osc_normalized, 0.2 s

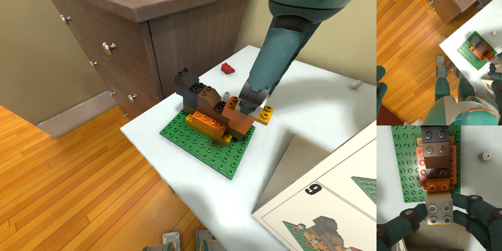R 306 -102 110, 2 -1 -100, 78 -63 2, 25, tips 0 -21 144, 12 21 146, -12 21 146. L 348 132 388, 0 0 -100, 0 -100 0, 126, tips 0 75 145, 12 -74 147, -12 -74 147. Base. Head -4 54. Camera 180 -5 224, 59 -4 -81, -7 -100 0

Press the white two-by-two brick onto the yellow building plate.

[-0.005, -0.005, -0.042, 0.000, -0.009, 0.000, 0.84, 0.000, 0.000, 0.000, 0.000, 0.000, 0.000, 0.000, 0.000, 0.000, 0.000, 0.000, 0.000, 0.000, 0.000, 0.000, -1.00, 0.000, 0.000, 0.000, 0.000, 0.000, 0.000, 0.000, 0.000, 0.000, 0.000, 0.000, 0.000, 0.000, 0.000]
